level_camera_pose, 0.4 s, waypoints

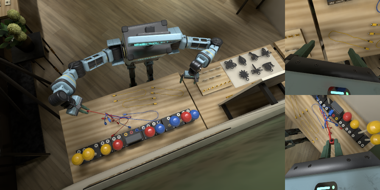R -311 985 253, 47 88 -10, -19 -1 -98, 13. L 443 1204 574, -1 98 -20, -100 0 5, 110. Base. Camera 2208, 4 94 35, 100 -5 0
R422746313547588490481499402013 L611801394499598480400500505110 B500500500

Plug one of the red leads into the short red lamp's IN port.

R421736315558574465448500415000
